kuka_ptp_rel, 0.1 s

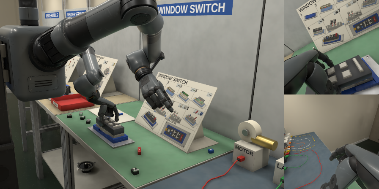R joints 115 84 -125 126 -105 106 24, 397 -377 245, 44 -46 -77, -71 -70 1, 45, tips 17 4 124, 27 88 125, 6 44 75, -13 40 66. L joints 80 42 -98 128 -147 82 -53, 369 12 66, 3 -13 -99, -99 -16 0, 32, tips 17 -12 123, 26 -77 125, 6 -45 63, -14 -43 56. Torso joints 734. Base. Camera -178 -1046 521, 55 79 -26, 82 -57 2

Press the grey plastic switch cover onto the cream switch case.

R: GRIP(45.2)
L: GRIP(17.4)
